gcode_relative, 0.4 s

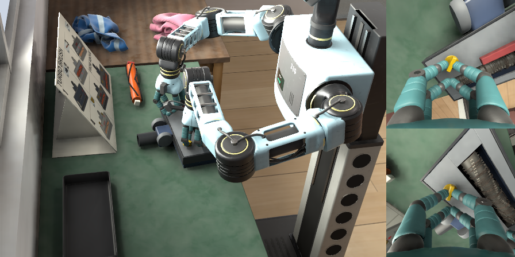R 421 -186 868, 0 0 -100, -81 59 0, 3, tips 19 -10 130, 19 9 130, -19 5 128, -19 -6 128. L 375 -23 867, 0 0 -100, -41 -91 -1, 6, tips 18 11 129, 19 -11 131, -19 -5 128, -19 5 128. Base. Camera 635 1158 1905, -16 -76 -63, -98 18 4

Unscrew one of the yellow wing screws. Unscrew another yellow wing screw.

T1 G91 G1 X-12.4 Y1.5 Z0.1 A0.0 B0.0 C40.0 S0.0
T1 M100 (thumb) 0.0 3.1 -2.0
T1 M100 (index) 0.0 -4.4 -3.1
T1 M100 (middle) 0.0 -4.1 -3.1
T1 M100 (ring) 0.0 4.3 -3.0
T2 G91 G1 X2.6 Y-15.2 Z0.1 A0.3 B0.1 C46.2 S0.0
T2 M100 (thumb) -0.1 -3.2 -2.2
T2 M100 (index) 0.0 2.9 -4.0
T2 M100 (middle) 0.0 3.2 -4.1
T2 M100 (ring) 0.0 -3.0 -4.1
